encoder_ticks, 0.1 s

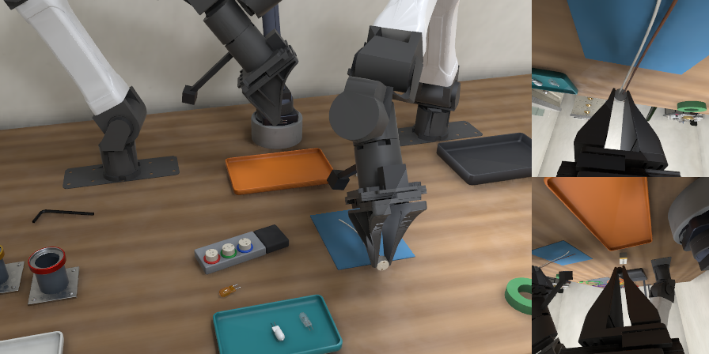R joints 77 -26 134 35 92 -4, 129 -39 907, 18 59 -79, -98 19 -8, 8. L joints 42 23 101 25 113 33, 425 32 834, 61 -3 -80, 4 100 0, 16. Camera 925 -234 1301, -83 19 -53, 23 97 -1
2928,1748,3567,2447,3099,2002,8,2523,2312,3195,2338,3329,2422,16

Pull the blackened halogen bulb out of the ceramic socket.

2951,1747,3568,2452,3107,2045,3,2523,2336,3203,2303,3329,2421,12
